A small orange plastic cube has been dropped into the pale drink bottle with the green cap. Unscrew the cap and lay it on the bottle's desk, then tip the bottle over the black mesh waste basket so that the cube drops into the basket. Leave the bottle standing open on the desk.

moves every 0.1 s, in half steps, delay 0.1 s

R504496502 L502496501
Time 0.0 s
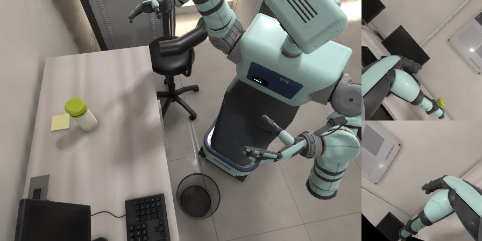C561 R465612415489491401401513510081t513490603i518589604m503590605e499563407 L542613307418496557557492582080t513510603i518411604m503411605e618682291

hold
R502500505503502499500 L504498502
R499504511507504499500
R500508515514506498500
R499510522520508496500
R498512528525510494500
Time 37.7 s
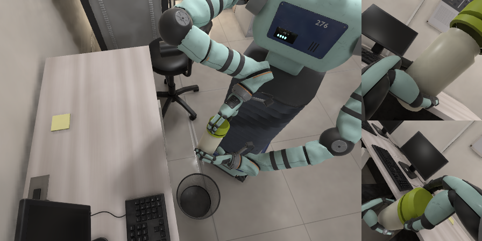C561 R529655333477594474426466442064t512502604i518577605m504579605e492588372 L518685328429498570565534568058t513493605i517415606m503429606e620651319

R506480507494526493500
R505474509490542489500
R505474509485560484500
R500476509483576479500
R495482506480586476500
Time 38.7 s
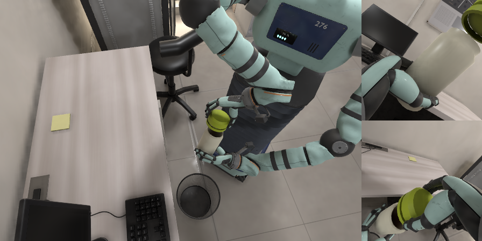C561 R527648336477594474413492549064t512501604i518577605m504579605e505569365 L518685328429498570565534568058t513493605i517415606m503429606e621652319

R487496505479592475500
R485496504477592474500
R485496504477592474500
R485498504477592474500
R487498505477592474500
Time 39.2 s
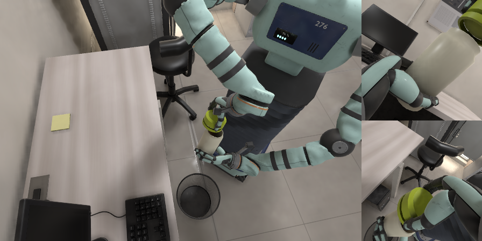C561 R523648336476594474487524596064t512501604i518577605m504579605e495568373 L518685328429498570565534568058t513493605i517415606m503429606e621652319

R487496505477592474500
R487496505475590473500
R487498505475592473500e448510575
R487498505478592472500e456506577
R487498505477592474500e460506578
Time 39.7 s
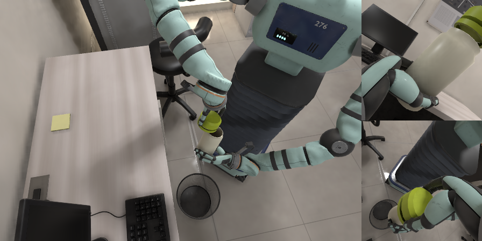C561 R518648337476593474578535553064t512501604i518577605m504579605e479571391 L518685328429498570565534568058t513493605i517415606m503429606e621652319

R487498505477592474500e469500576
R487498505475592473500
R489498504476586476500
R491498505479576479500
R493498506481570480500e490508541
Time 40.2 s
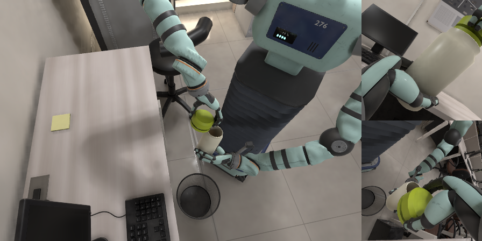C561 R514648337476594475595517472064t513501604i518577605m504579605e472569411 L518685328429498570565534568058t513493605i517415606m503429606e621652319

R490502508481570480500e476562557 Le492494498
R478508510481576480500
R463510509480576482500
R453518511480570482500
R450520512481566485500
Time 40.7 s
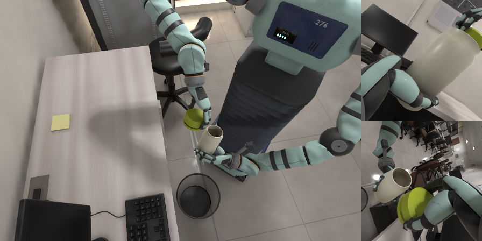C561 R507650339476594476547490412064t513501604i518577605m504579605e468583425 L518685328429498570565534568058t513493605i517415606m503429606e620651319

R450522512482564487500
R448524513484564488500 Lt502467493
R446524512484564486500t503534496m500487499e502546514
R446526512487560485500e504540506 L502496501
R444532512491556487500e503538503
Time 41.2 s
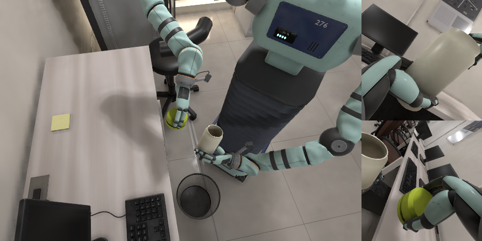C561 R494657342476594476491473404064t513501604i518577605m504579605e468597434 L518685328429498570565534568058t513493604i517415606m503429606e620651319

R436542510498550486500e503530497
R430552508503542484500e502518492
R425562505511532481500e501514487
R420570503516526479500
R421570503516522479500
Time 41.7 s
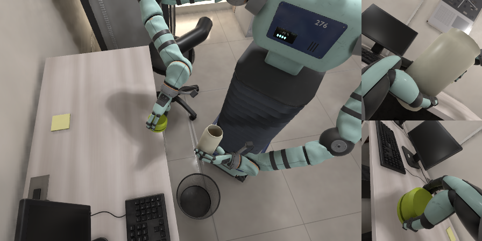C561 R473671345484598486442479421064t514501604i518577605m503578605e468604434 L518685328429498570565534568058t512492604i518415606m503429606e620651319

R427570501515518481500
R441566499513514486500
R457560498509510491500
R475550497504506495500
R490540498503502499500
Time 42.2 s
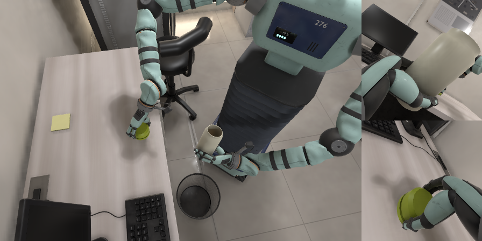C561 R456689346498600499428498430064t514501604i518577605m503578605e469610427 L518685328429498570565534568058t512492604i518415606m503429606e620651319

R499528497
R503516497
R503506499t501534496
hold
hold
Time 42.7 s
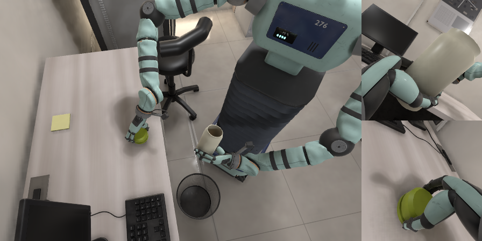C561 R453699345500600501427501432064t514501604i518577605m503578605e471615424 L518685328429498570565534568058t512492604i518415606m503429606e620651319

Lt504467494m500509498
hold
hold
R504496500
hold
Rt500534495m501487499
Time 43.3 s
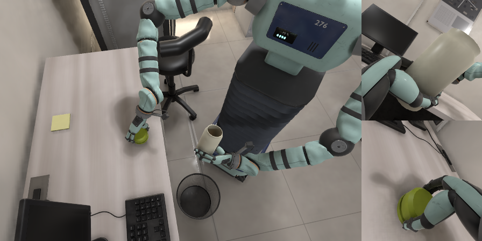C561 R453699345500600501427500432064t513501604i518577605m503578605e471615424 L518685328429498570565534568058t513493605i518415606m503429606e620651319

hold
hold
Rt500519500i499487500m501493500
Rt501502500i500499500m500499500
Rt501499500i500501500m500501500
Rt501499500i500502500m500501500
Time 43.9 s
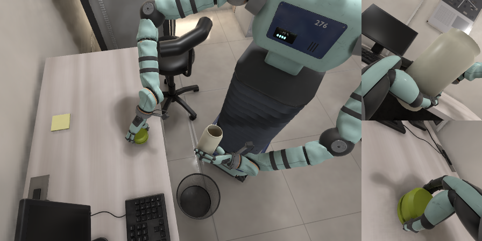C561 R453699345500600501427500432066t512500604i518578605m503579605e471615424 L518685328429498570565534568058t513493605i518415606m503429606e620651319

Rt500499500i500502500m500502500
Rt500498500i500502500m500503500
Rt500492500i500507500m500508500
Rt500490499i500508499m500508500
Rt500493499i500507499
